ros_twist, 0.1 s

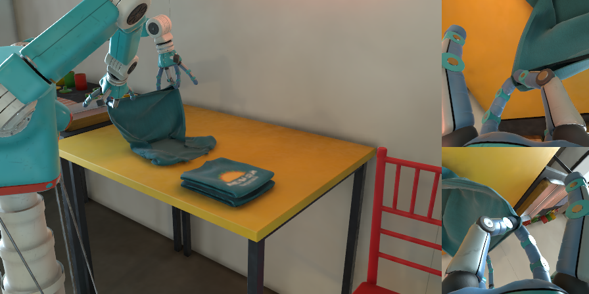R 285 170 185, -14 70 -70, -14 68 72, 0, tips 0 -7 122, 75 0 122, 0 7 121, -75 0 122. L 537 318 184, 24 -4 -97, -61 -78 -12, 0, tips 0 7 122, 75 0 122, 0 -7 121, -76 0 122. Base. Camera 176 -1201 534, 31 88 -36, 94 -33 -1

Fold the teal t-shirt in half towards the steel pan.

right_twist: {linear: {x: 0.054, y: -0.002, z: -0.001}, angular: {x: 0.00, y: 0.00, z: 0.00}}
right_gripper: {position: 0.000}
right_thumb: {thumb_x: 0.000, thumb_y: 0.000, thumb_z: 0.000}
right_index: {index_x: 0.000, index_y: 0.000, index_z: 0.000}
right_middle: {middle_x: 0.000, middle_y: 0.000, middle_z: 0.000}
right_ring: {ring_x: 0.000, ring_y: 0.000, ring_z: 0.000}
left_twist: {linear: {x: 0.055, y: 0.004, z: 0.002}, angular: {x: 0.00, y: 0.00, z: 0.00}}
left_gripper: {position: 0.000}
left_thumb: {thumb_x: 0.000, thumb_y: 0.000, thumb_z: 0.000}
left_index: {index_x: 0.000, index_y: 0.000, index_z: 0.000}
left_middle: {middle_x: 0.000, middle_y: 0.000, middle_z: 0.000}
left_ring: {ring_x: 0.000, ring_y: 0.000, ring_z: 0.000}
cmd_vel: {linear: {x: -0.052, y: 0.000}, angular: {z: 0.00}}
